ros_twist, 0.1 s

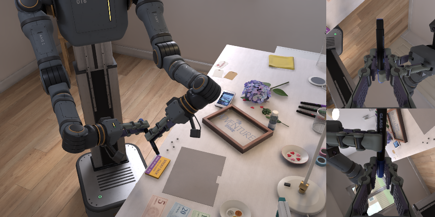R 568 36 316, -26 92 -30, -31 -38 -87, 13. L 608 59 306, -18 -68 -71, 34 -72 61, 13. Camera 1327 -172 990, -74 28 -61, 35 94 -1

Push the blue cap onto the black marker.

right_twist: {linear: {x: 0.000, y: 0.000, z: 0.000}, angular: {x: 0.00, y: 0.00, z: 0.00}}
right_gripper: {position: 0.036}
left_twist: {linear: {x: 0.000, y: 0.000, z: 0.000}, angular: {x: 0.00, y: 0.00, z: 0.00}}
left_gripper: {position: 0.000}
